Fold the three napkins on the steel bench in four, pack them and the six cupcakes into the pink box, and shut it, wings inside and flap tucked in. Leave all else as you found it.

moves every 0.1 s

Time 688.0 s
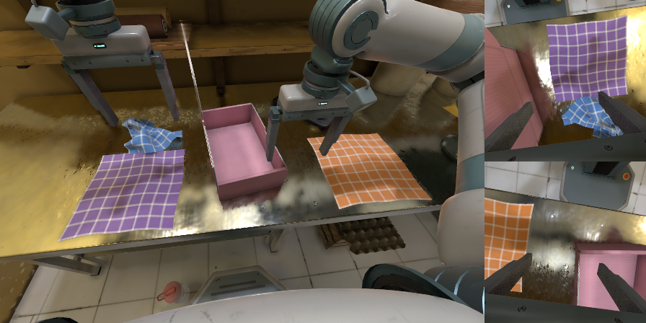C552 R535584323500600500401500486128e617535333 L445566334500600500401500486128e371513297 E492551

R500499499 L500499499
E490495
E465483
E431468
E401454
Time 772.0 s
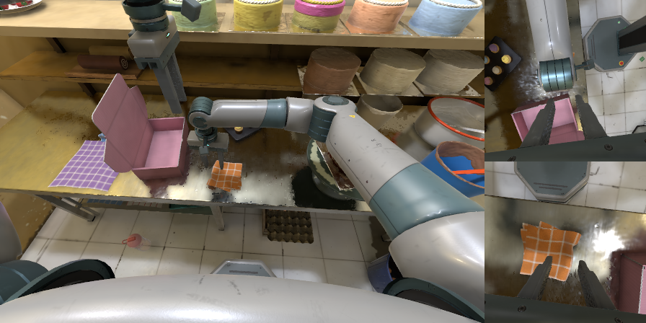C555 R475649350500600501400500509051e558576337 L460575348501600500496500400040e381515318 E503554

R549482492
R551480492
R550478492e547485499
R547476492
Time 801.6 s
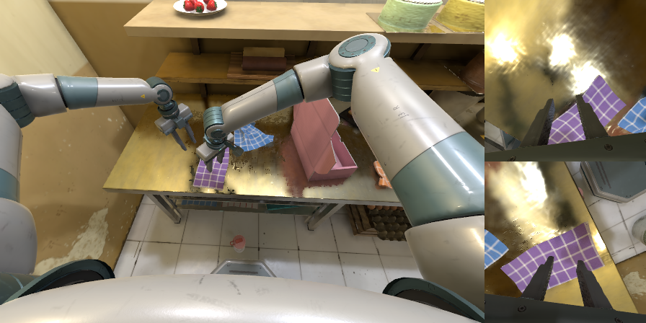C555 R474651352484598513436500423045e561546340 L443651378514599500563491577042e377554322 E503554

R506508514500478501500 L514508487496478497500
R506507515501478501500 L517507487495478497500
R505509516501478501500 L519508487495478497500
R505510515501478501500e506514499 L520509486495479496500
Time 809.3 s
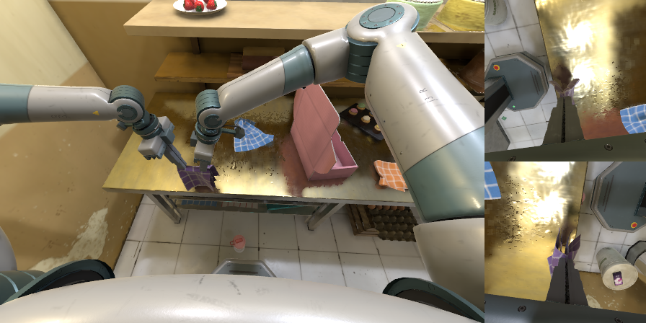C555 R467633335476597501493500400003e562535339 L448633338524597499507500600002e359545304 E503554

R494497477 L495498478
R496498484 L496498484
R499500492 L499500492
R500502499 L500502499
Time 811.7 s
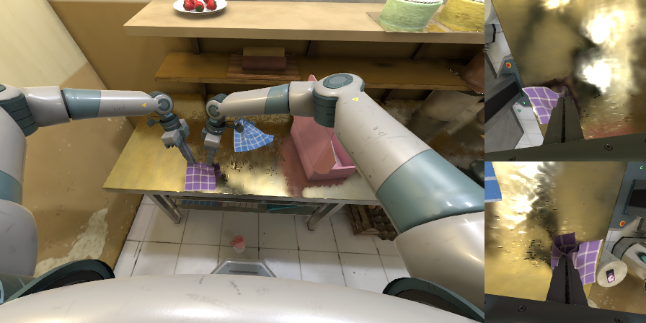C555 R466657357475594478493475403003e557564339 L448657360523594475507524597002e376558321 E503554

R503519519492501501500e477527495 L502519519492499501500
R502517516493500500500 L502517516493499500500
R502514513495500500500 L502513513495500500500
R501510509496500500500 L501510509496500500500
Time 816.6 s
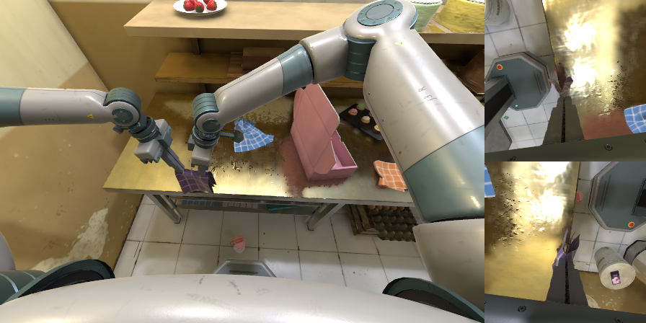C555 R466632332476597501493499400003e561533339 L448632335524597498507500600002e357545302 E503554

hold
hold
hold
hold
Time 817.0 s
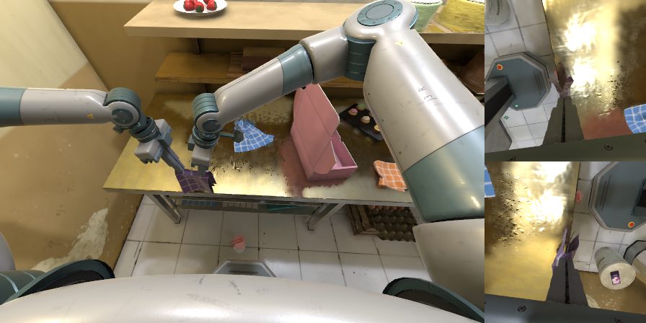C555 R466632332476597501493499400003e561533339 L448632335524597498507500600002e357545302 E503554

hold
hold
hold
hold
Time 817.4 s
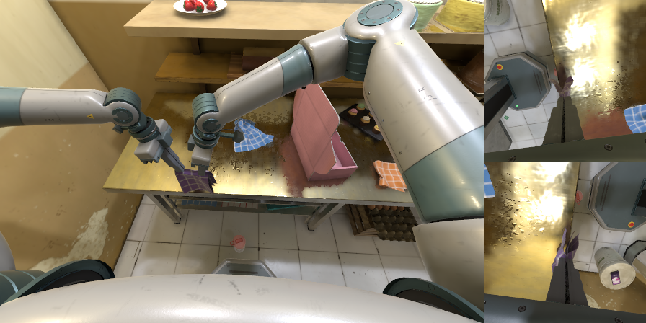C555 R466632332476597501493499400003e561533339 L448632335524597498507500600002e357545302 E503554

hold
hold
hold
R500501493 L501501493
R500503487e493498499 L500503487
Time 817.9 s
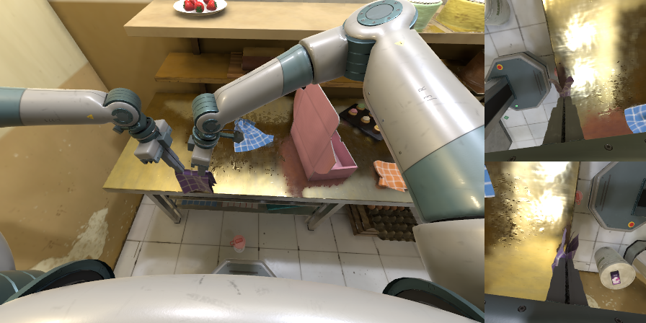C555 R466633331476597501493499400003e560533339 L448633334524597498507500600002e357545302 E503554

R500505479e491498499 L500505479e494503494
R500506474e491500500 L500506474e495503491
R500507471 L500508472e493504492
R500509471 L500510471e494508492
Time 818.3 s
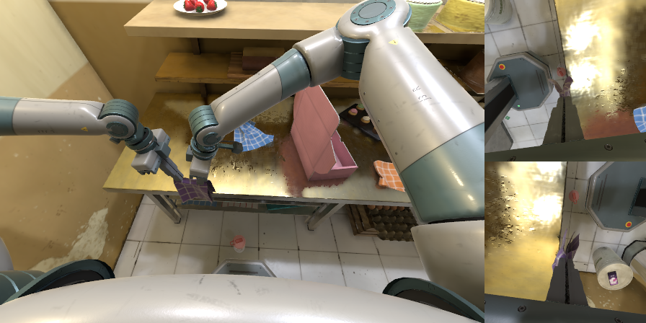C555 R466635323476597501493500400003e558533339 L448635326524597498507500600002e356547299 E503554

R500511475 L500511475e494509493
R500513480 L500512480e495509495
R501515486 L500515486e497508498
R501519489e497510502 L501519489e500510500
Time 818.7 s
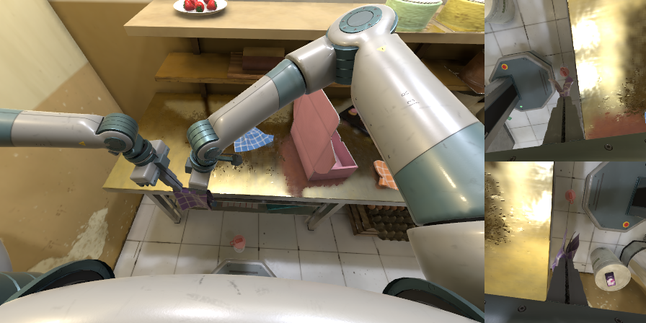C555 R466639317476597501493500400003e555535339 L447640320524597498507500600002e354549297 E503554

R501523492e494519502 L501524492e500512503
R501526494 L501525494e501514502
R501526495 L500525495e501513502
R501523497 L501523497e502512503
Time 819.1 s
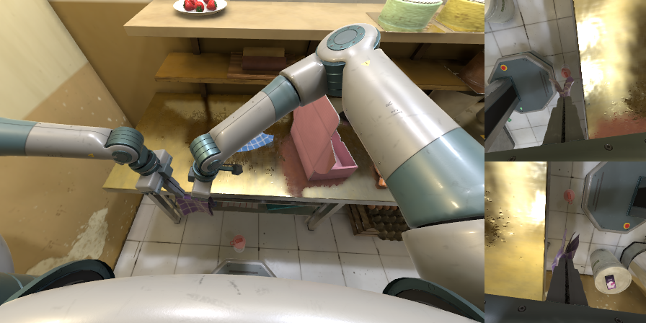C555 R466648315476597501493499400003e553542340 L447648318524597498507501600002e355554298 E503554

R500517501500500500500 L501517501500500500500e503508504
R501512505499500500500 L501512505499500500500
R501508512497500500500 L501508512497500500500
R502506517495500501500 L502507517495500500500
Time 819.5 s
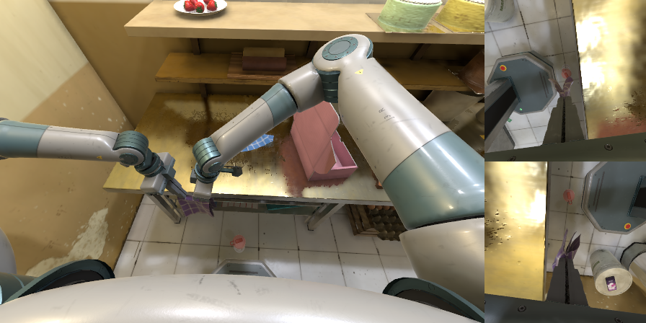C555 R466653318476597499493497400003e553546340 L447653321524597496507503600002e356556300 E503554

R502506522494500501500 L502506522494500500500
R502505525493500501500 L502505525493500501500
R502505526493500500500 L502504526493500501500
R502505526493500500500 L502504526493500500500e517499520
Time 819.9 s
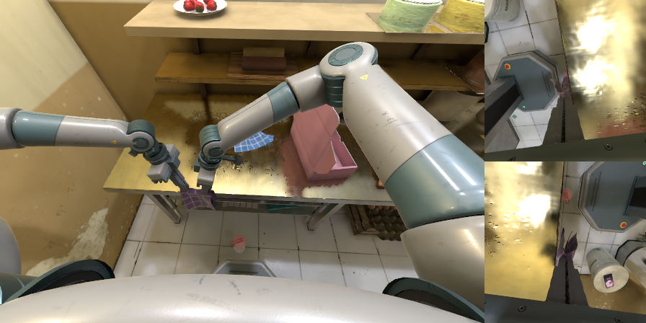C555 R466655326476597491493489401003e557550340 L448655329523596487507511599002e360556305 E503554

R502506524494500500500 L502505525494500500500
R502506524494500501500 L502506525494500500500
R502506525494500501500 L501507525494500501500
R502507525494500501500 L502507525494500501500
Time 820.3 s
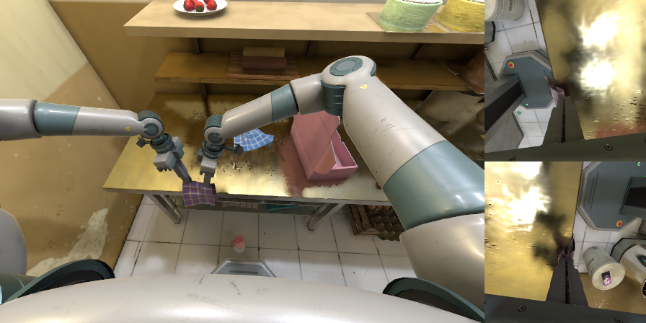C555 R466657335475595483493481402003e560556340 L448658338523595480507519598002e366557311 E503554

R502507526494500500500e499521498 L502507525494500500500
R501507526494500500500e495519498 L502506525495500500500
R501506525495500500500 L501506525495500500500
R501506523496500500500 L501506524496500501500
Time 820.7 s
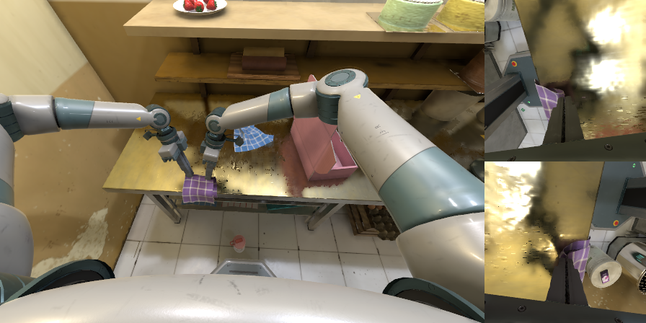C555 R466660344475594476493474404003e559562339 L448660347524593473507526596002e371559317 E503554

R502505523497501500500 L502505523496500501500
R502505523497501500500 L502504523497500501500
R503504523497500500500 L502504523497500500500
R502504523497500501500 L501503523498500500500
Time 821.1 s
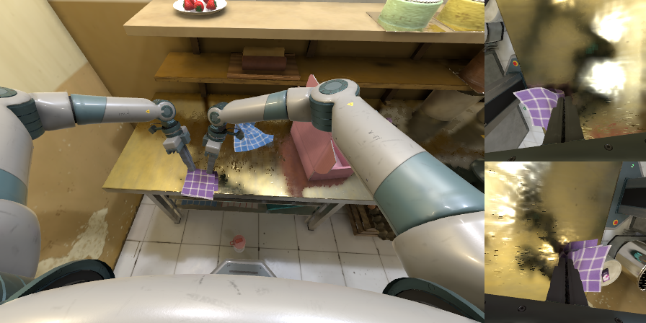C555 R467662352475593472493470405003e557567338 L448662355523592469507530595002e377561321 E503554

R501503522497500501500 L501504522498500500500
R501504521 L501503521498500501500
R502503519498500500500 L502503519498500501500
R502503518e481508497 L502502517498500500500
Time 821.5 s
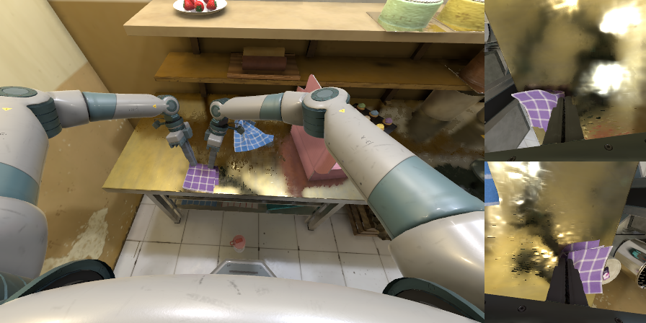C555 R467663359475592470493467406003e553571337 L448663362523591467507533594002e383564325 E503554

R502502514499500500500e481506498 L502502514
R501501510 L501501511499500500500
hold
R501499501500500500500
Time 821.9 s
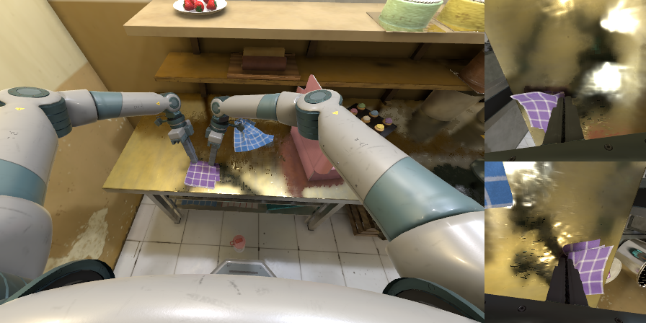C555 R467664363475592469493466406003e549572336 L449664366523591465507534594002e387565327 E503554

hold
hold
hold
R501499500503500499510 L500499500503500500510
R501498501506500499500 L501498501506500500500
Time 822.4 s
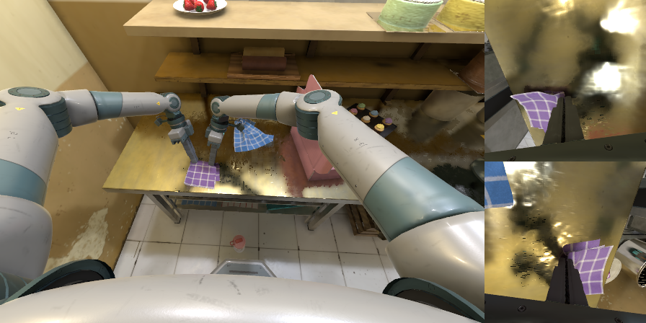C555 R467664363475592469493466406010e549572336 L449664366523591466507533594002e387565327 E503554

R501497502510500500500 L501497502510500500500
R501497502512500500507 L501497503512500500508
R501497503513500500500 L501497504514500499500e486491492
R502497505513500500508 L501497505514500499508
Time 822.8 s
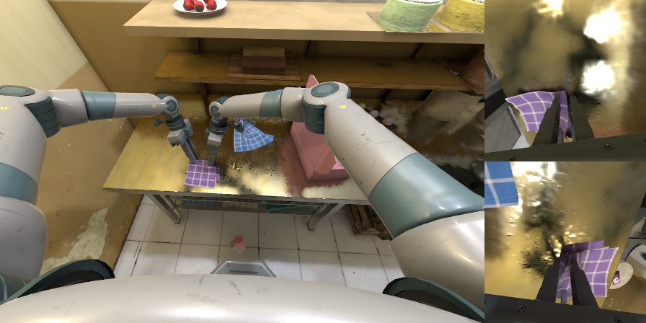C555 R467664364476595481493479403020e553568338 L449664367523595478507521597020e382563325 E503554

R501498507513500500500 L500498507513500499500
R501498508512500500508 L501498508511500500508
R501499509510500500500 L501499509510500500500
R502499510508500500508 L502499509509500500508
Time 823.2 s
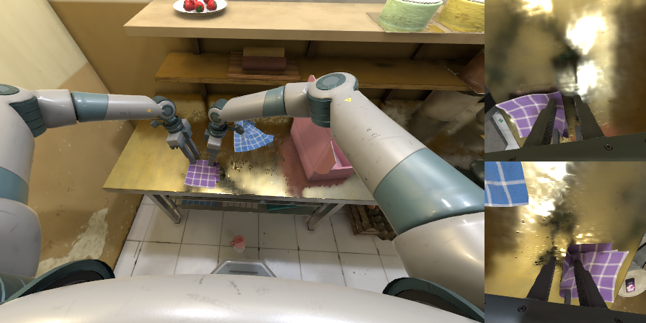C555 R467664367476597494493493401036e555563339 L449664370524597491507507599036e378560322 E503554

R502500510507500500500 L501499510507500500500
R501500510505500500500 L501499511505500500500
R501499511 L501499512
R502498512502500500500e493501500 L502499512
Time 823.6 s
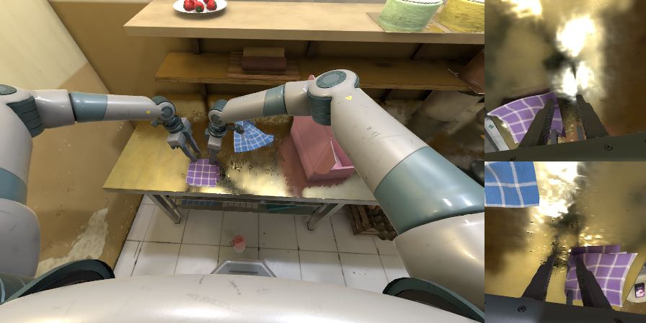C555 R467664371476597501493499400044e554562339 L449664374524597498507501600044e378560322 E503554

R502498510 L502498510
R501496508 L501496508501500500500
R501492503 L501492504
R500486500 L501487500
